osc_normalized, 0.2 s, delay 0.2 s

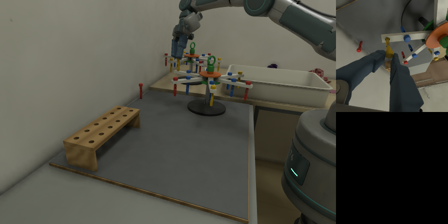R 616 -371 236, 10 49 -87, -73 63 27, 17. Base. Camera 485 648 409, 15 -90 -41, -98 -18 3

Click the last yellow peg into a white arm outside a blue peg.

[-0.001, 0.002, -0.104, 0.000, 0.000, 0.000, 0.81, 0.000, 0.000, 0.000]
